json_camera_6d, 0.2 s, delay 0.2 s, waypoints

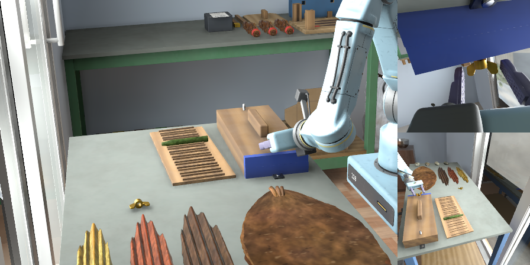R 202 19 1547, -38 15 91, -90 19 -40, 53. Camera 627, -5 -94 -34
{"arm": {"position": [0.202, 0.019, 1.547], "rotation": [0.232, 0.971, -0.060, -0.896, 0.189, -0.402], "gripper": 0.053}}

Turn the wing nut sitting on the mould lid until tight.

{"arm": {"position": [0.203, 0.019, 1.539], "rotation": [0.106, 0.940, -0.324, -0.992, 0.079, -0.097], "gripper": 0.053}}
